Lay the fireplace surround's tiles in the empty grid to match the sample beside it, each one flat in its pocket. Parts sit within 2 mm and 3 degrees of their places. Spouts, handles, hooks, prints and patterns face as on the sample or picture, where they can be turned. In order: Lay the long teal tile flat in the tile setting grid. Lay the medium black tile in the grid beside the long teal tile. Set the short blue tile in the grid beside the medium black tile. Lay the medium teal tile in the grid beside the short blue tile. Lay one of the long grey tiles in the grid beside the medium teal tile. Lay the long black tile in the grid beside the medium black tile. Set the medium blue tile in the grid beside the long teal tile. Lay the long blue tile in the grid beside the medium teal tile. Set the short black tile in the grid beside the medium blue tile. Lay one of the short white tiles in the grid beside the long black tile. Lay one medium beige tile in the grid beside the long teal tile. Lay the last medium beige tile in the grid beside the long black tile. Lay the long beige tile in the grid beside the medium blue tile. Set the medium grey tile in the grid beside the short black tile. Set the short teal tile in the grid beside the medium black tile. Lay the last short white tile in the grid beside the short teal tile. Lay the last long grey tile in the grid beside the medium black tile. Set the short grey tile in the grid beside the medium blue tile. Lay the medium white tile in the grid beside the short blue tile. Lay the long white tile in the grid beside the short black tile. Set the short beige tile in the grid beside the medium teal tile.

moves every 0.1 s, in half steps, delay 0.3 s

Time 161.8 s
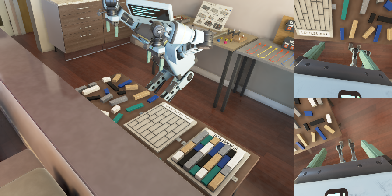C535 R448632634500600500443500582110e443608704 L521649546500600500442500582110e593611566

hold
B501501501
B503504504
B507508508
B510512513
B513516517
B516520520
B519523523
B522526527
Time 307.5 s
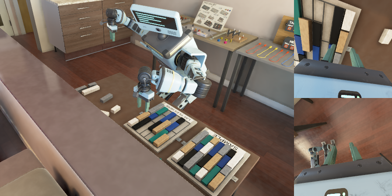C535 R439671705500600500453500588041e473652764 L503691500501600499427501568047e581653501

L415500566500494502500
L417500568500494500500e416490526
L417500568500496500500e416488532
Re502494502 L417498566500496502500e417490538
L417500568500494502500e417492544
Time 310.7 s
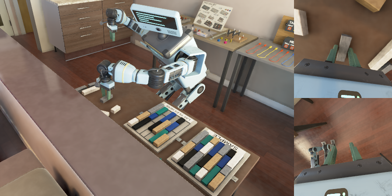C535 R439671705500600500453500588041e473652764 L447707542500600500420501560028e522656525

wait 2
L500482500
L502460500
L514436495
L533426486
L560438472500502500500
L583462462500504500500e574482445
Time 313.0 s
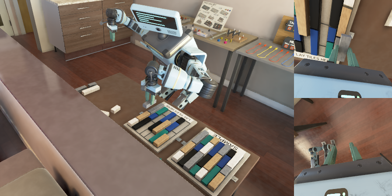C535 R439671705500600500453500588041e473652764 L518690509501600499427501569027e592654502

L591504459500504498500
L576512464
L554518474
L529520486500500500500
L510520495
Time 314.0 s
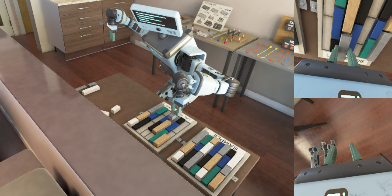C535 R439671705500600500453500588041e473652764 L551695494501600500431501572027e624657513

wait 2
L500510502
L500520502e504508500
L500524500
L500522500
L500518500
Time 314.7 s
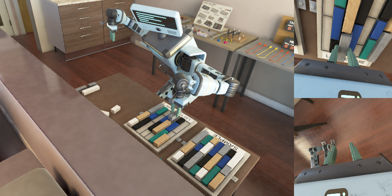C535 R439671705500600500453500588041e473652764 L551697494501600500431501572027e624657514

L500514500
L500512500
L500510500
hold
hold
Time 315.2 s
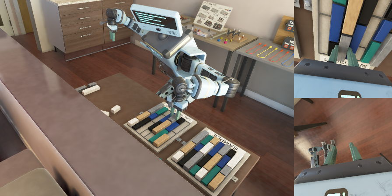C535 R439671705500600500453500588041e473652764 L551703494501600500431501572027e625658514

hold
L500504500500500500513
L500502500
L500500500
L500496500
hold
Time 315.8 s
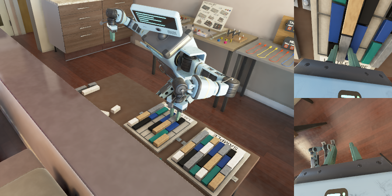C535 R439671705500600500453500588041e473652764 L551704494501600500431500572039e625658514

hold
hold
L500482500
L498462502
L485442511500502500500
L470432522500504500500
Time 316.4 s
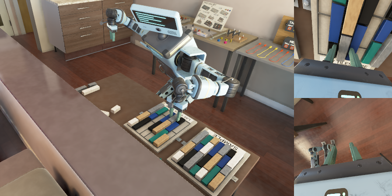C535 R439671705500600500453500588041e473652764 L551703494501600500431501572040e625658514

L447442540500508500500
L428460553500512500500
L418476558500516500500
L416486560502518500500e416484470
Re502496502 L416488562502518500500e414480476
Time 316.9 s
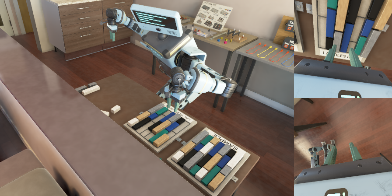C535 R439671705500600500453500588041e473652764 L544689499500600500433500574040e618657510

L416490562500516500500e411482482
Re500504500 L414490562500516500500e405482487
L414488562500518502500
L416488562500518502500
L416488562502518500500
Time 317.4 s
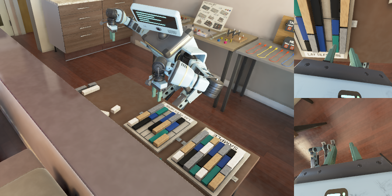C535 R439671705500600500453500588041e473651764 L522684516501600500445501584040e594653503

L414488562502518500500e401482513
L414488562500518502500e401480521
L414488564500518502500e402482527
L416490562500516500500e408472535
L416486562500516502500e417462540
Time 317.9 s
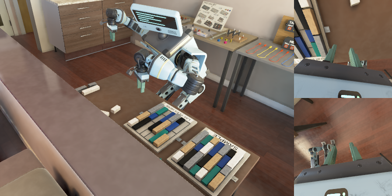C535 R439671705500600500453500588041e473651764 L499681533501600500460500592040e567648503

L418488560500514502500e421470544
L422490558500510502500
L428492551500506502500
L447492540
L468494524
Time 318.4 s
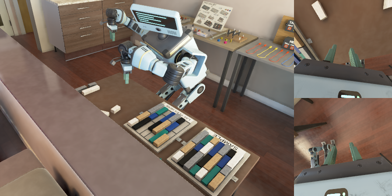C535 R439671705500600500453500588041e473652764 L476677550500600500475500597040e542640513

L485498511
hold
L500500500
hold
hold
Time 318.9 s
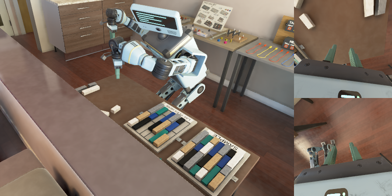C535 R439671705500600500453500588041e473652764 L463676559500600500477500597040e529639522

B502503504
B506508510
B510513518
B513518525
B516522531
B519526536
